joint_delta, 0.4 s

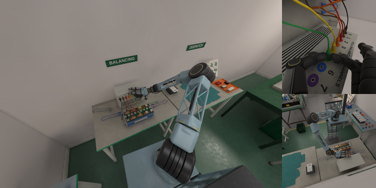R joints 52 65 43 102 44 38 -148, 767 -3 170, 33 84 -44, -4 48 88, 7, tips 0 -18 158, 30 94 176, 0 13 161, -30 94 177. Torso joints 601. Camera 17 176 955, 67 -23 -71, -33 -94 0

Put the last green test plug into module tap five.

R526466486517503533518513t500495500i500523486m500508500r500526484
